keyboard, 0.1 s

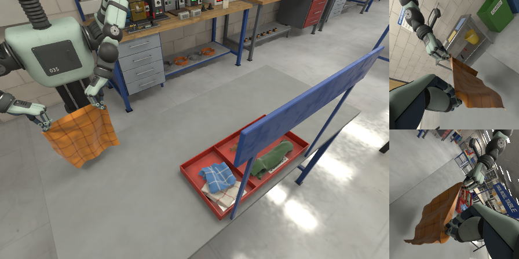R -528 486 492, 7 99 -11, 93 -2 36, 0, tips 11 35 104, 18 43 106, 2 40 105, -11 38 102. L -371 485 600, 7 99 -12, 64 5 77, 0, tips 11 -37 104, 18 -39 104, 3 -37 105, -11 -38 102. Base. Camera 770, -1 72 69, 100 1 0

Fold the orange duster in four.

R> f3 w5 L> a2 f4 w5 i1
